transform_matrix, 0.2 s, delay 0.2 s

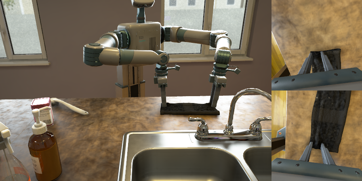R 536 -197 1030, 6 7 -100, 77 -63 0, 36. L 705 10 1032, -5 -7 -100, 77 -63 0, 36. Camera 1354 -935 1541, -77 52 -37, 57 82 -3
right matrix: 0.631 0.774 0.055 0.536 0.771 -0.633 0.066 -0.197 0.086 0.001 -0.996 1.030; gripper: 0.036
left matrix: 0.631 0.774 -0.054 0.705 0.771 -0.633 -0.069 0.010 -0.087 0.002 -0.996 1.032; gripper: 0.036

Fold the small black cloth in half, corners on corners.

right matrix: 0.631 0.774 0.056 0.536 0.771 -0.633 0.066 -0.197 0.086 0.002 -0.996 1.029; gripper: 0.023
left matrix: 0.631 0.774 -0.053 0.705 0.771 -0.633 -0.069 0.011 -0.087 0.003 -0.996 1.030; gripper: 0.026
